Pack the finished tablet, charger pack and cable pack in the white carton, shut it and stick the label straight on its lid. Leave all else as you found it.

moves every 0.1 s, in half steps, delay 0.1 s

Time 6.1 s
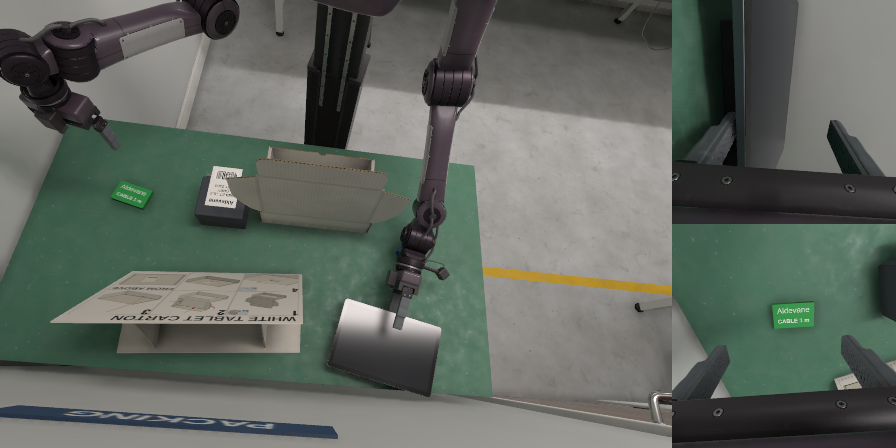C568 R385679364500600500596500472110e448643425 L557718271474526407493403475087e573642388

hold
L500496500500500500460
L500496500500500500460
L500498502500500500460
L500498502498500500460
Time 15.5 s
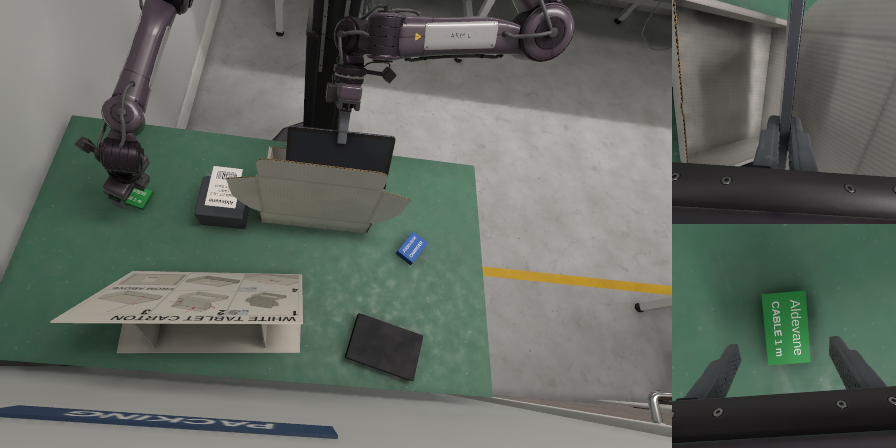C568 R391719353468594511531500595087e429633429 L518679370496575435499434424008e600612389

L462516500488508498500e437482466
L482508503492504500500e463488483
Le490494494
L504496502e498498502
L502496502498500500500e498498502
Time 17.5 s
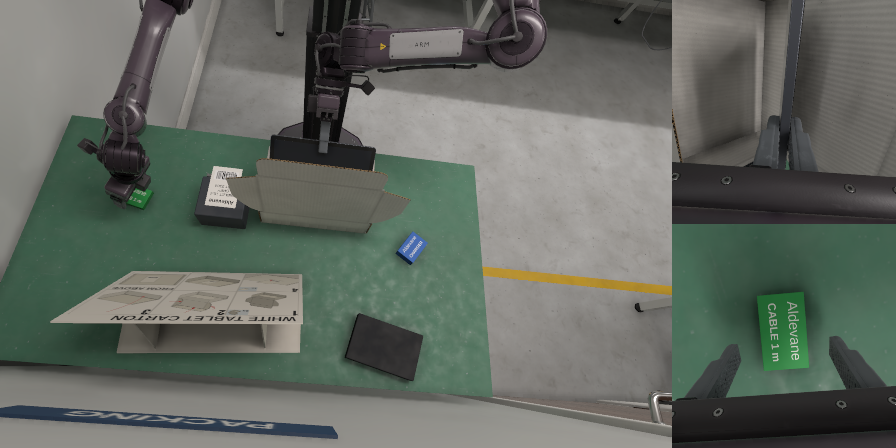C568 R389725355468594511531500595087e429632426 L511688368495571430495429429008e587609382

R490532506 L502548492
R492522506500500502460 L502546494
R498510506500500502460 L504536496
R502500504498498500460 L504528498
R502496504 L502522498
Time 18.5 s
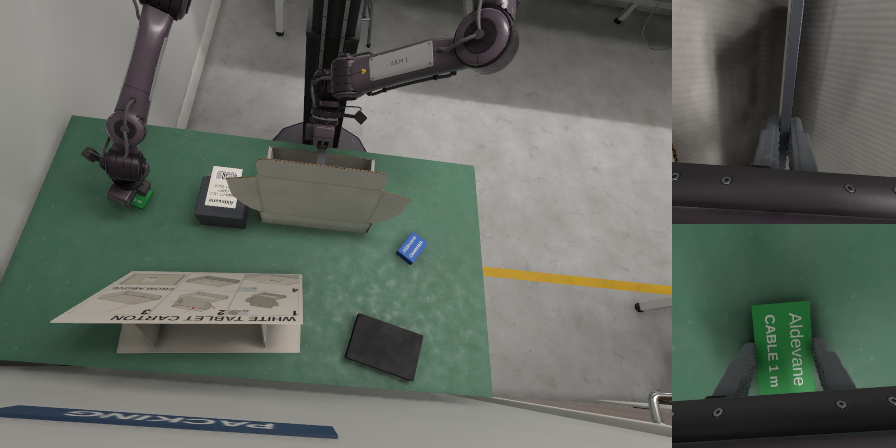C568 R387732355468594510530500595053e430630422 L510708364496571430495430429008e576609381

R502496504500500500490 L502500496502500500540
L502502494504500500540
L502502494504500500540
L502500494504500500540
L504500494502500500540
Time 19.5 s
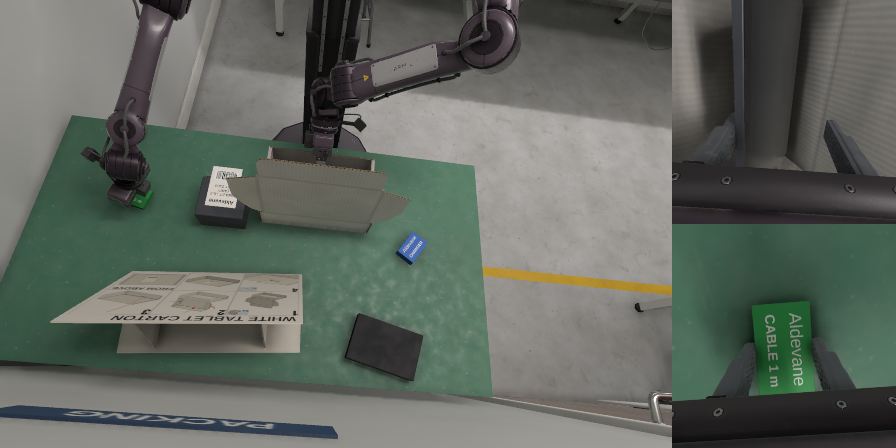C568 R387732356468594510530500595053e430630421 L510711362496579439494439421089e579611382

L502522512522500499500
L504526512524500499500
L504524508524500499500
L502524508524500499500
L500522504522500499500
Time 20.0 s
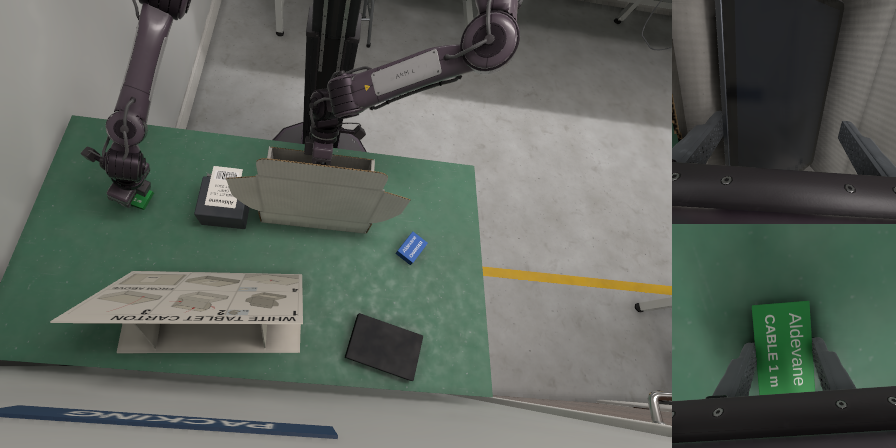C568 R387732356468594510530500595053e430629421 L511719365497590457494457410110e581614385

L500524504522500499500
L500524502520500499500
L502522502516500499500
L502522500514500499500
L502522502512500500500
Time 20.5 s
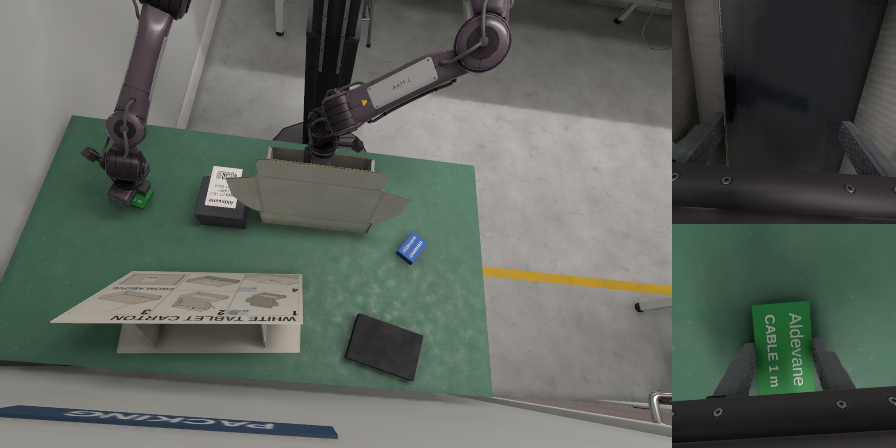C568 R387732356468594510530500595053e430629421 L511726365498597476493476403110e577617387

L502520500510500500500
L502518502510500500500
L502510502508500500500
L502502504506500500500
L502502506510500500500
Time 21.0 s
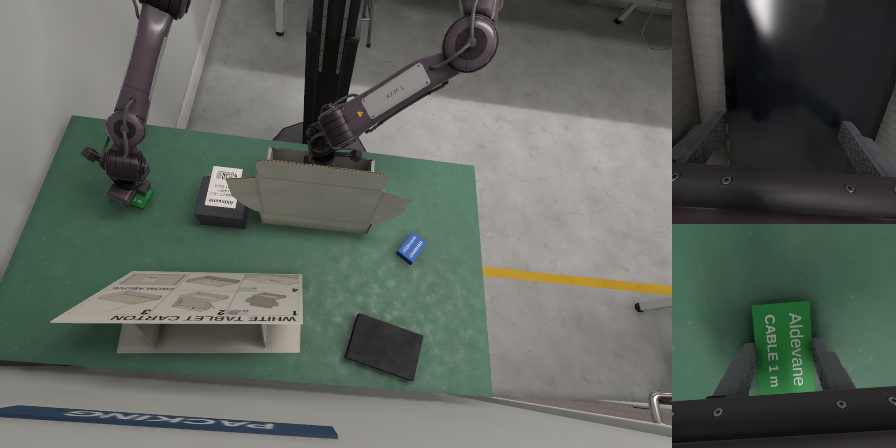C568 R387732356468594510530500595053e430629421 L511731365499599486493486401110e573618388

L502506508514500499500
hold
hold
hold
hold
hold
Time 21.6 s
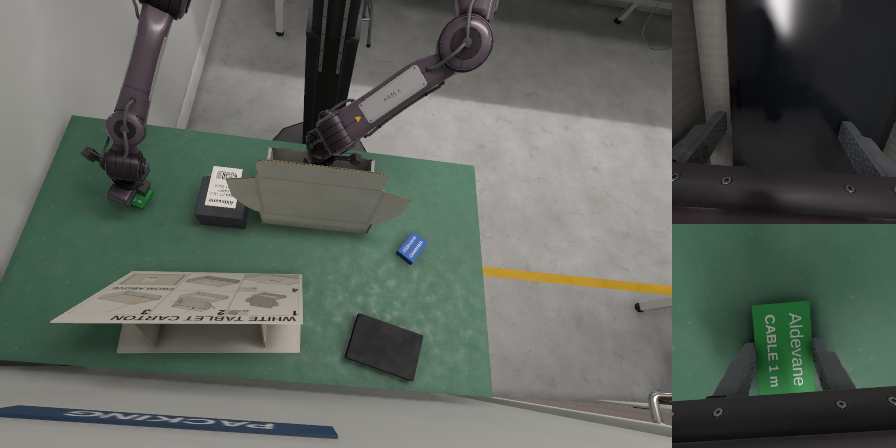C568 R387732356468594510530500595053e430629421 L511732366499600493493493401110e571618388

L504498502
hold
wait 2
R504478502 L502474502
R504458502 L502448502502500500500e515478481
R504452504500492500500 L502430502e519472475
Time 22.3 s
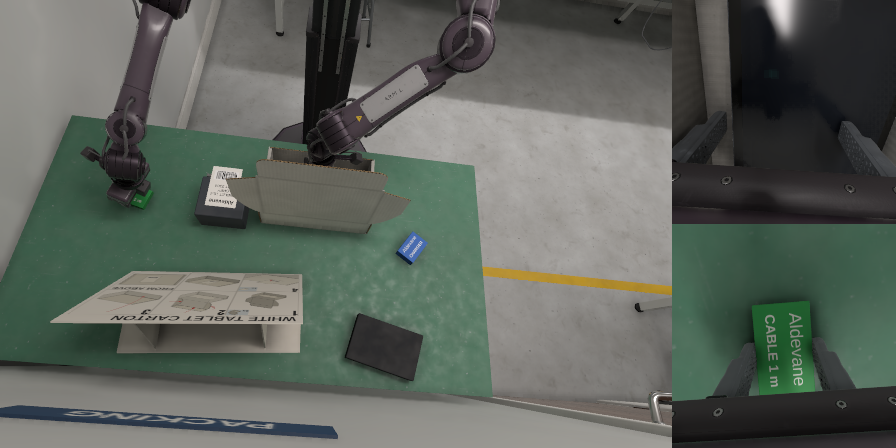C568 R387729355468594510530500595053e429630425 L511728366499600493493493401110e574616386

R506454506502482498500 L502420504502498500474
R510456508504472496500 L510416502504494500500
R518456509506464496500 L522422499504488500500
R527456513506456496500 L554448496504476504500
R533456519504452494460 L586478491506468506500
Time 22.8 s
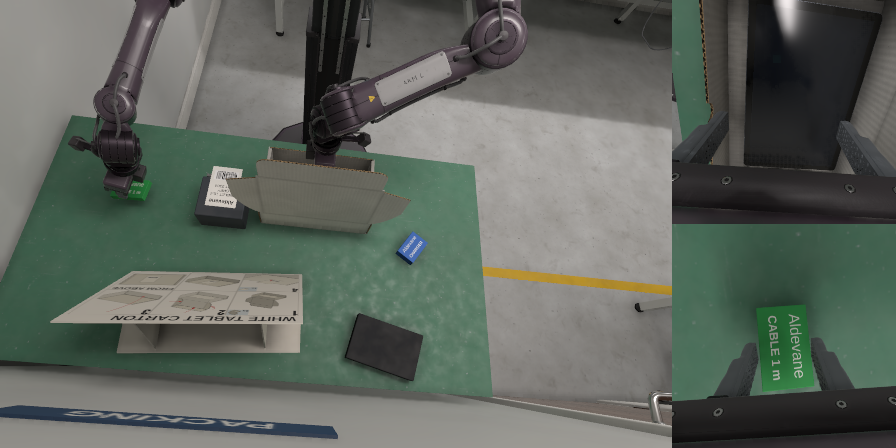C568 R390717357468595505505496600043e426633438 L514707366499600495500495400092e586610383

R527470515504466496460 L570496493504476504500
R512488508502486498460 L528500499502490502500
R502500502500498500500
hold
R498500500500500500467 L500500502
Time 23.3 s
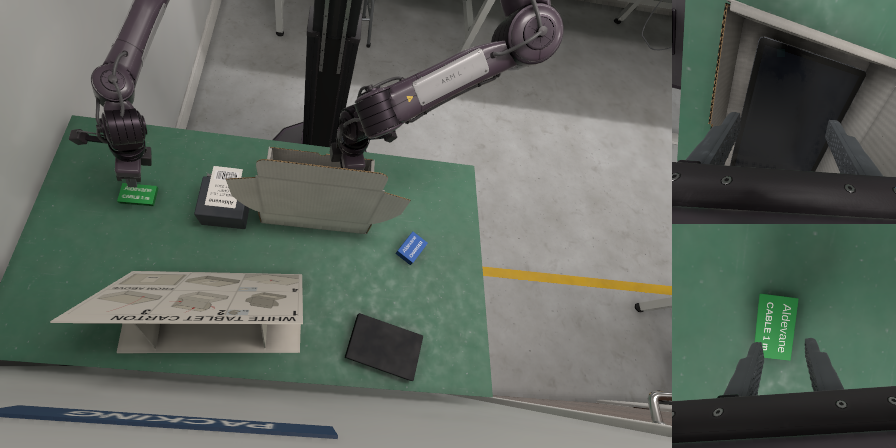C568 R394712359469595501485495599025e425634442 L525706365497600498515498401084e594609385

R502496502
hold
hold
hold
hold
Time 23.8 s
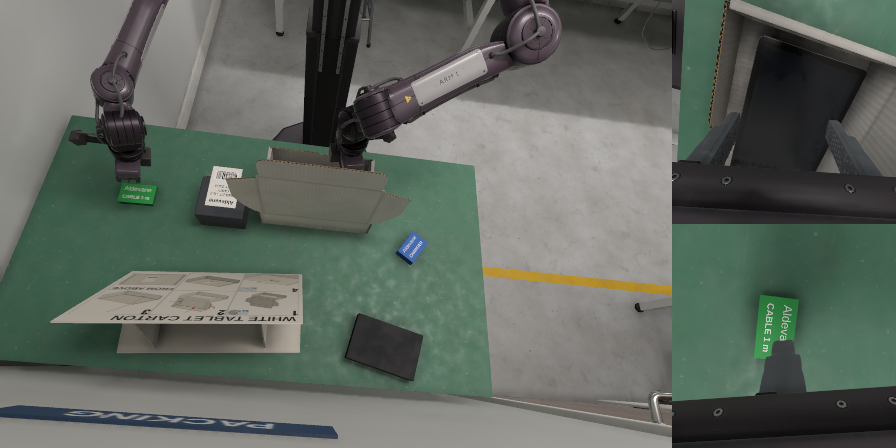C568 R394712359470595501485494599000e425634442 L525706365497600498514498401084e594609385

R500500500500504498540 L524500495498492502500
R500504498500510494540 L552500488496484506500
R500504496500514488540 L577502481494476508500
R500506492499516486540 L593504474492468512500
R498514492497516486540 L599504470495466514500
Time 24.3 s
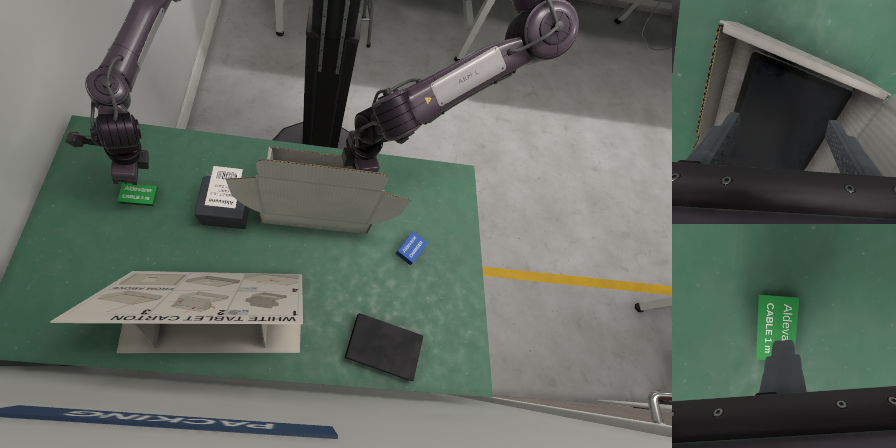C568 R393714358476597503493495600010e428634438 L538706361493600494529496404084e610607391

R496518494493516486540 L601506464495466514500
R496520496494514490540 L594506454495466514500e558476538
R498518498496510494540 L590506448495468514500e543476528
R498508500496504498526 L586506439495470514500
L581508431495472514500
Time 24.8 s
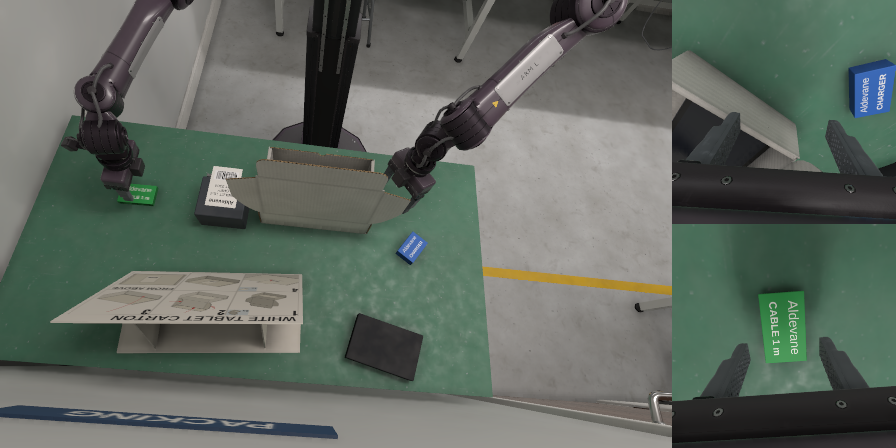C568 R392719356486599501505499600082e429634434 L564708348483597485558498419084e625601402

R500498504500500500500 L573514427492472512500
L561522428492472510500
L536528445494478506500
L515526465494484504500
L503516486
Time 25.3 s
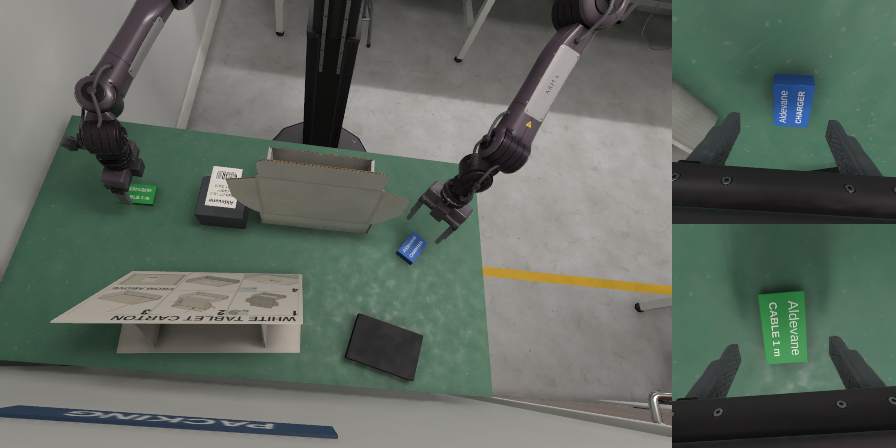C568 R392719356486599501505500600086e429634434 L580714330478594475576500435084e623604401

hold
hold
hold
hold
hold
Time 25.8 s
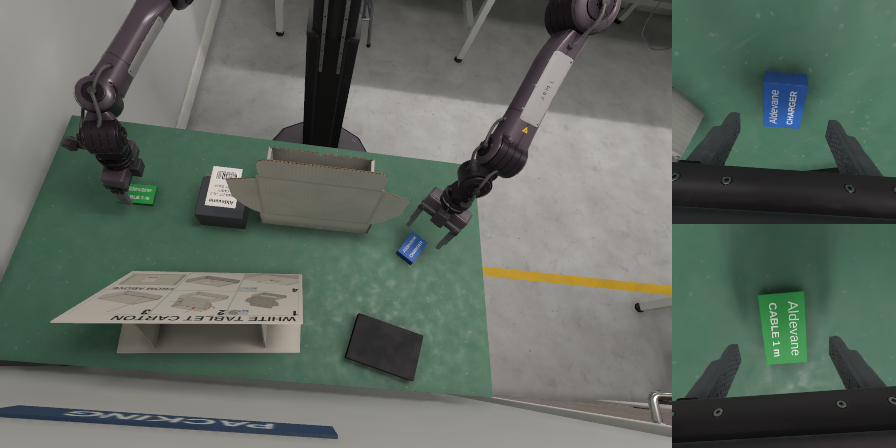C568 R392719356486599501504500600086e429634434 L580716329478594474577500437084e623605401

R498500500 L498498502500498500500
R496500500 L496498502
R498498500
hold
hold
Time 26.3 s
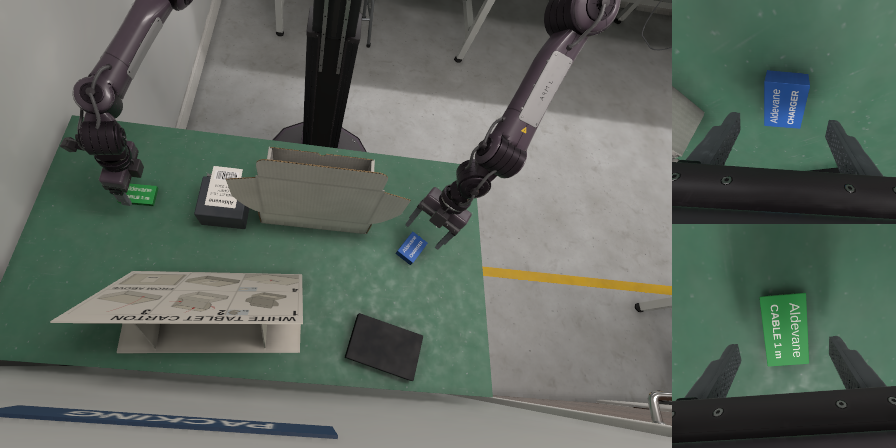C568 R392719356486599501504500600086e429633433 L580716329479594473578500437084e622605401

L496518496
R500502502 L492536490
R498522502 L490544488
R494540500 L490544488
R494544502 L492538492
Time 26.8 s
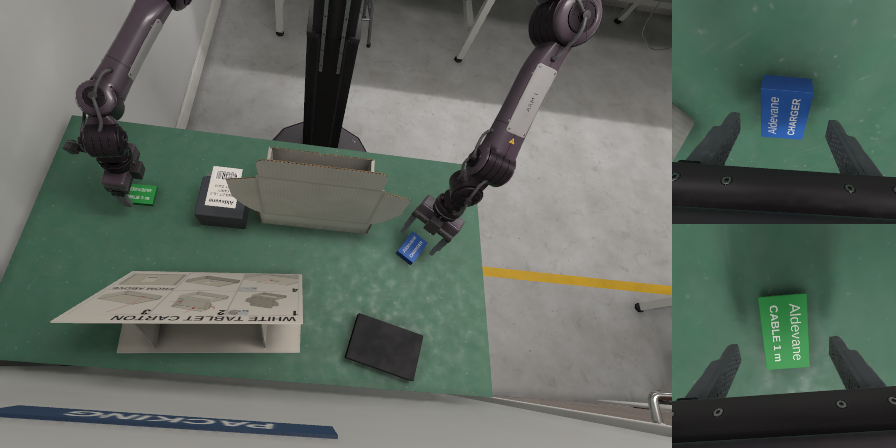C568 R391724356486599501504500600086e428632431 L577725326479594474578500437084e614611398

R494542504 L494528494
R494534504 L496522494
R496524502 L496520496
R498512502 L498510500
hold
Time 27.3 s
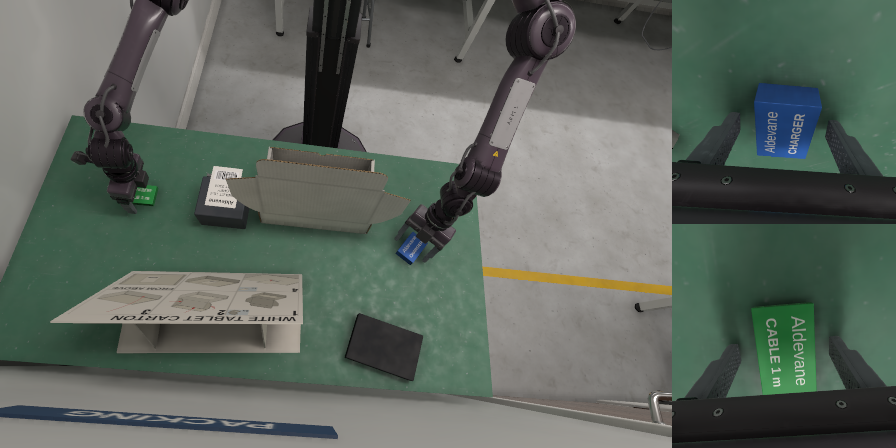C568 R390733356486599501505500600086e427630425 L576732324479594474578500437084e607614396

L500498502
R502496504500500500460 L500498502500500500460
R502496504500500500460 L498498502500500500460
R502498502500500500460 L500498502500500500460
L500498502500500500460
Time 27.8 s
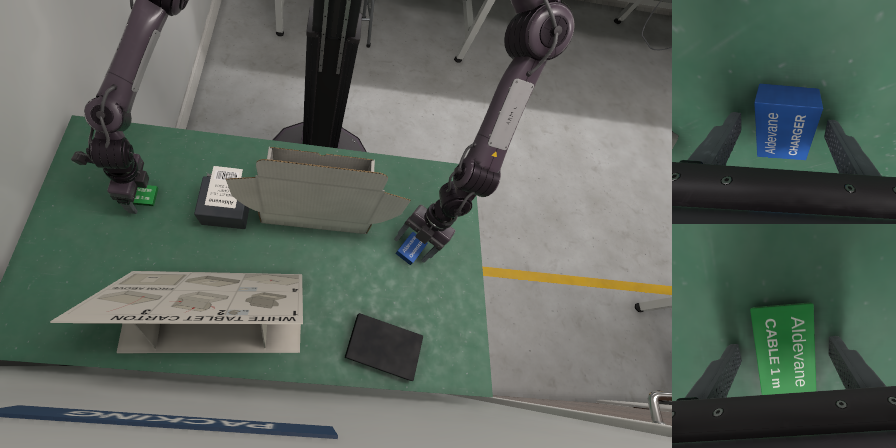C568 R390733356486599501505500600071e427630425 L576732324479594474578500437067e607615396

R502498502500500500460 L500498502498500500460
R500496502500500500460 L500498502498500500460
R500496502498500500490 L502498504500500500490
R502498502498500500490 L502498504500500500490
R502498504500500500490 L500498502500500500490
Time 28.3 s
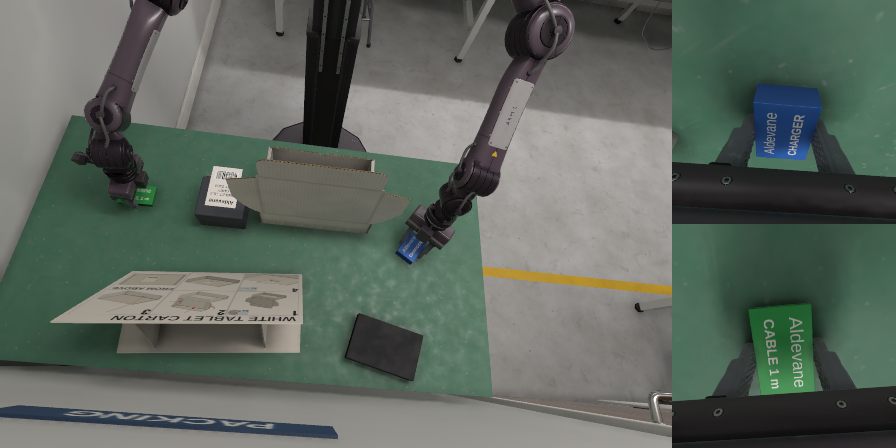C568 R389733356486599500505500600053e427630425 L576732324479594473578500437051e607614396

L500498502
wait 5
R502496502
hold
hold
R502498504
hold
R502494502 L500494502
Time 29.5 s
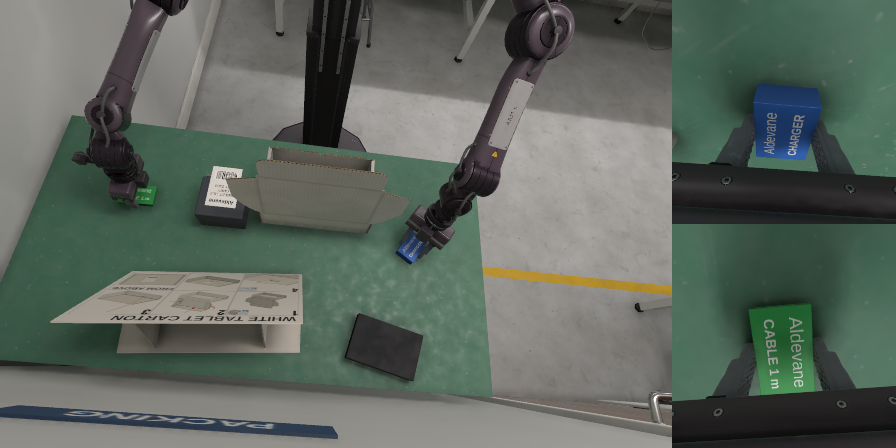C568 R390733356486599501505500600053e428630425 L576732324479594474578500437051e607615396

R502476502 L500478502
R502458504 L500460504500502500500
R504458506496500504500 L500448512500510500500e534468499
R510466506492500510500 L495446522500518502500
R532482509491500520500 L484446541502526502500
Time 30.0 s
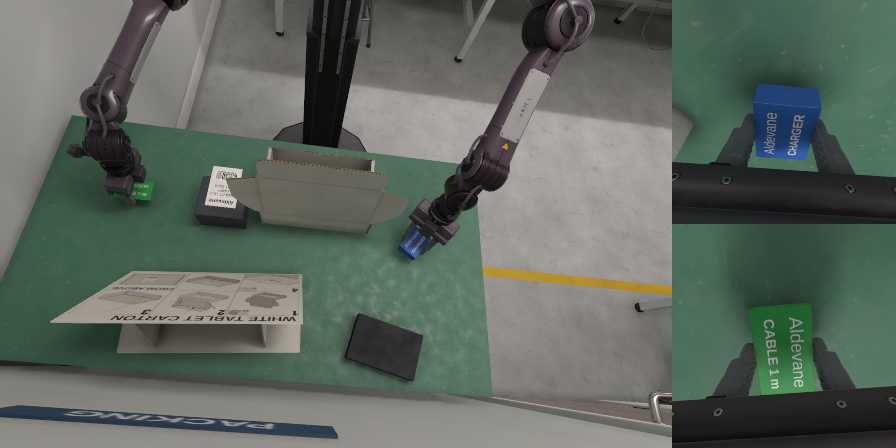C568 R391725356482598498504503600053e427633434 L575721326477594475573500432051e616608397

R559492512491502526500 L472450561502534502500
R581484521493504524500 L463454576502536502500
R589466528499504520500 L455460582500536502500
R585450535505504514500 L441464578498536502500
R574436537506506508500 L431468571498536500500
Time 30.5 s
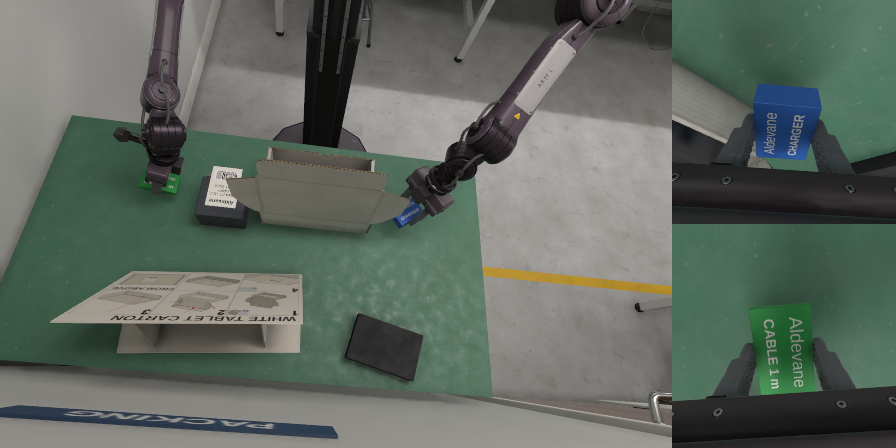C568 R411717362462592495506508600053e427635450 L564709346469594484547501411051e626601403

R562424540508506500500 L418474557496536500500e491496484
R552418544508504494500 L408480544496534500500
R540416548508502488500 L401486530498534500500
R530416553505500482500 L401494522498536500500
R518422555503498478500e590516548 L411502518500536498500
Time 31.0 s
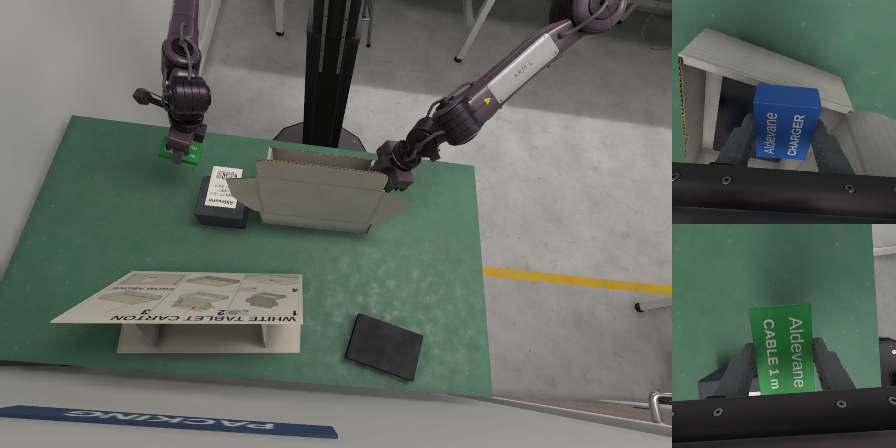C568 R426695374470595501509502600053e439639464 L538705357465593493514498401051e619603396

R510434556503498478500e598512536 L425506519502532498500
R504450548501498480500 L445506516502524498500
R502466538499496484500 L465504513502516498500
R499482522 L484500507502508500500
hold
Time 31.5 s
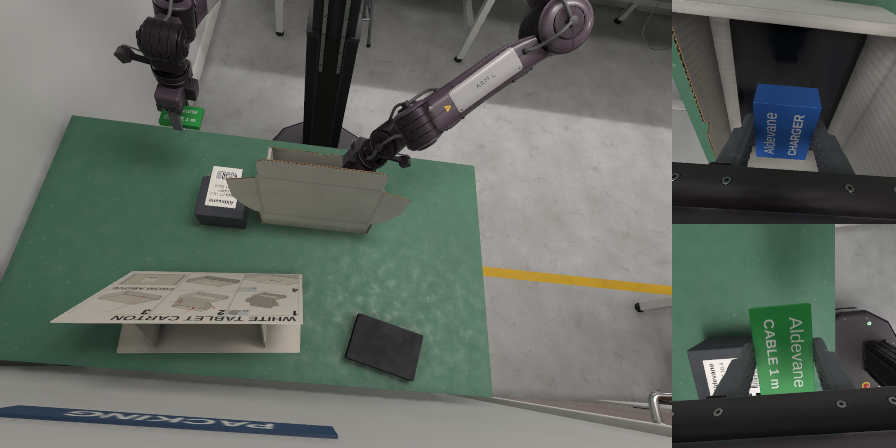C568 R428682385486599501507500600053e461640471 L525707360466594502493500400051e607606389

hold
R500500502
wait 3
R500500502 L500500502
hold
hold
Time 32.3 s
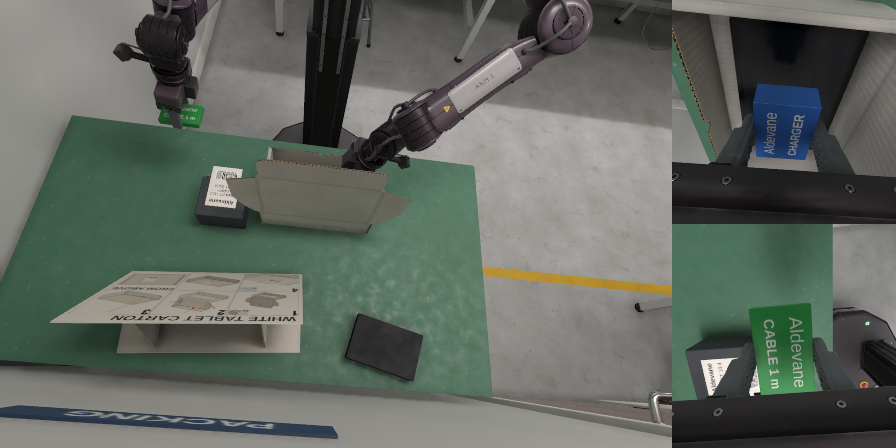C568 R427683385486599501507500600053e461640471 L525707360466594502493500400051e607606389

hold
L500522500
L498548496
L498566498
L500570500
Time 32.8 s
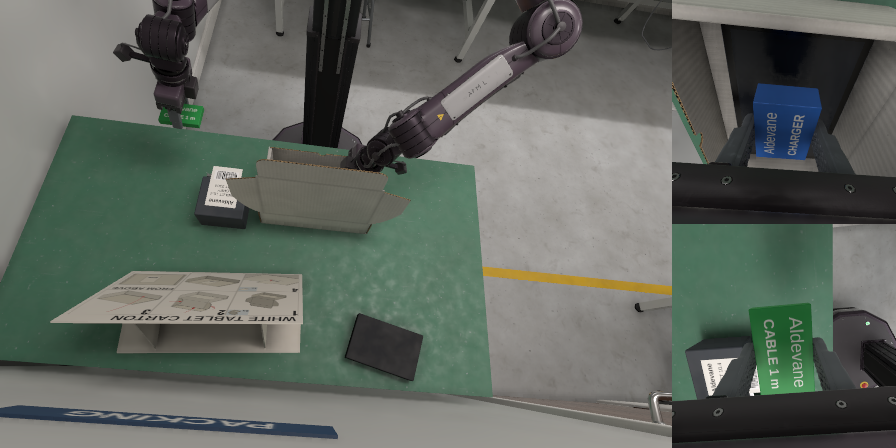C568 R427683385486599501507500600053e461640471 L524716359466594503493501400051e603611389

L500558500
L502542500
L502530502
L500522502498500500517e482506497
L500512502
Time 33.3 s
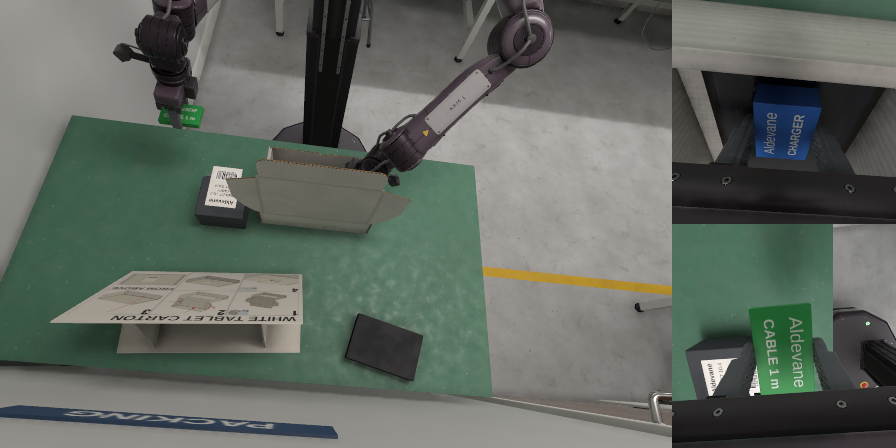C568 R427683385486599501507500600053e461640471 L524729359466594502493500400051e596615390

L500502502500500500500
hold
hold
hold
hold
L502498502
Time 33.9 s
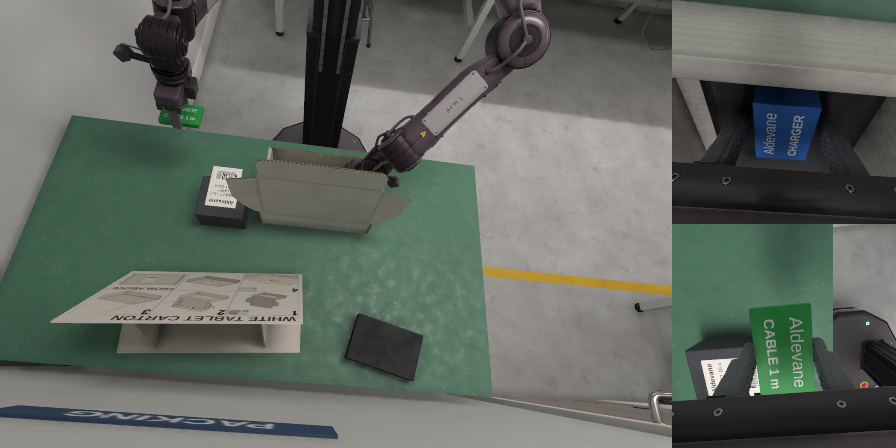C568 R427683385486599501507500600053e461640471 L524729359466594502493500400068e596615390

hold
hold
hold
R518500499 L500474502
R534502497500500498500 L500448502500500500460
R544504494 L502426500500500504500
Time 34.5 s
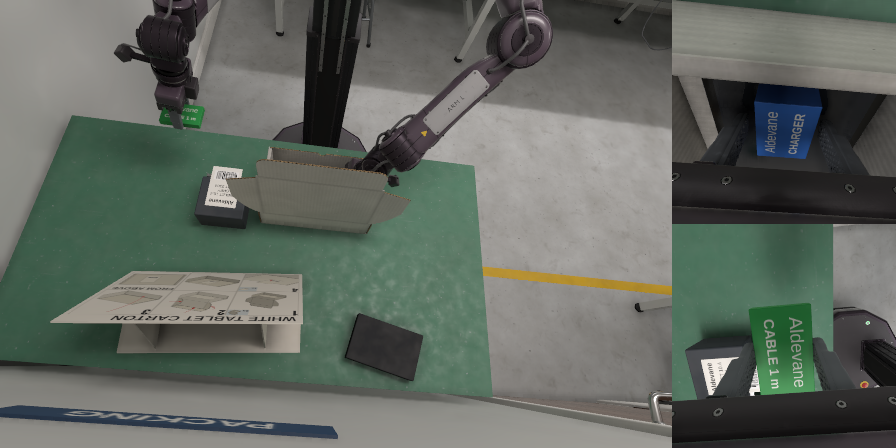C568 R430683385486599501507500600053e460640471 L524725359466594502493500400068e599613390

R552508492 L502416502500500510500
R570514487 L504416498501502524500
R587522483500502498500 L510420496502502538500
R595528478502502498500 L522414495502500548500
R599534476 L534408495502500552500e578464547
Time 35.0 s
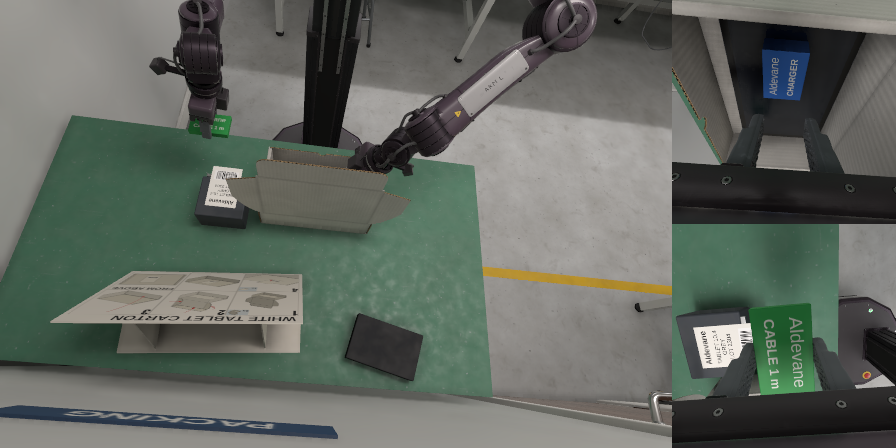C568 R449688380486599502508500600053e453641469 L526703358446584503493499400028e618605396

R599540474502498498500 L542406494500500552500e570462547
R595542474 L546406494500498550500
R593542474 L552408494500496550500
R593542474 L552410490500496548500
R587538477 L549416482502498544500
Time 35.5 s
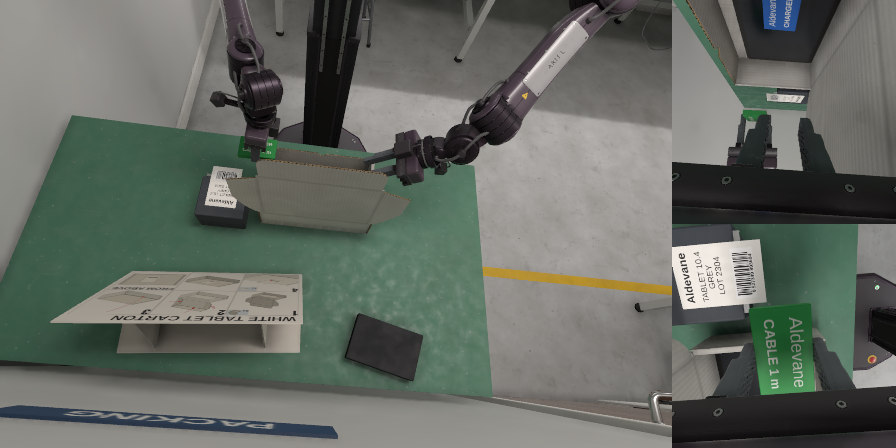C568 R476699373486599503507498600053e452643454 L539677356414551501496496400028e634595410

R577532479498500500500 L547426472504498542500
R555522486 L538440460504500542500
R540514490498500498500 L528450449504504538500
R534514493498500498500 L518464445503506534500
R532514491 L512472445503506528500
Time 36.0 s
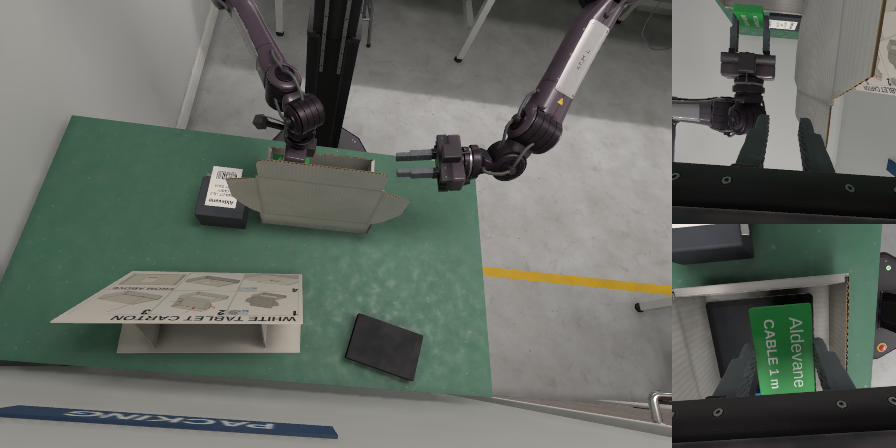C568 R493707368486599502507499600053e455643444 L550660345401516503497498400028e631598407

R520508495498500500500 L506482454503504522500
L505486466503504516500
L501492486502502508500
hold
hold
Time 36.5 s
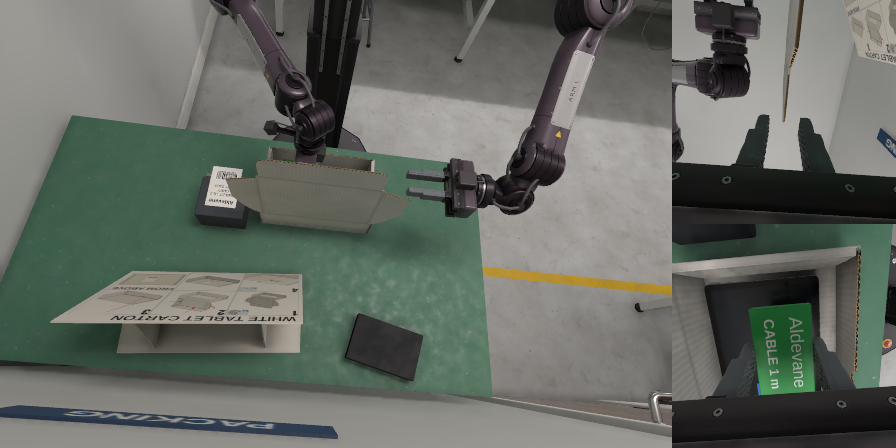C568 R497708367486599501507500600053e456642443 L552657335400500507493500400028e624601400

hold
hold
hold
L496500500
R496498500
